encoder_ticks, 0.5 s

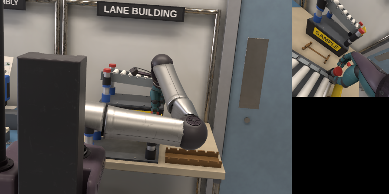R joints 87 94 114 103 -100 79 17, 500 -260 1006, 0 0 -100, 100 -6 0, 36, tips 15 20 125, 24 70 125, 7 71 125, -10 43 57, -22 41 51. Torso joints 680. Camera -931 -210 1408, 97 -1 -23, 1 -100 7
3041,3121,3345,3219,909,2944,2240,36,15,20,125,24,70,125,7,71,125,-10,43,57,-22,41,51,680

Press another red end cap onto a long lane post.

3032,3102,3364,3201,927,2959,2236,45,15,17,125,24,76,125,6,76,125,-10,39,64,-22,40,58,681
